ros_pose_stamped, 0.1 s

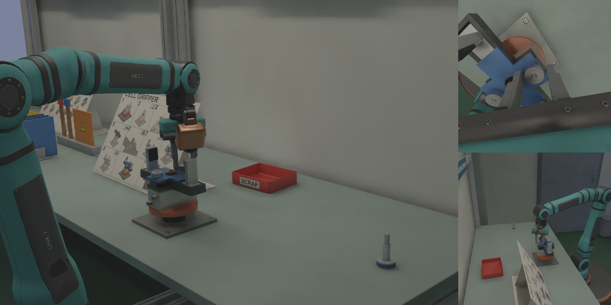R 458 120 149, 0 0 -100, 92 -38 0, 36. Camera -416 -1111 584, 62 74 -26, 76 -65 -4
pose: {position: {x: 0.4576, y: 0.1204, z: 0.1487}, orientation: {x: 0.831, y: 0.556, z: -0.001, w: 0.001}}
gripper: {position: 0.0360}

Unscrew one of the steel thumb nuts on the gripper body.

pose: {position: {x: 0.4574, y: 0.1199, z: 0.1486}, orientation: {x: 0.831, y: 0.556, z: -0.001, w: 0.000}}
gripper: {position: 0.0000}
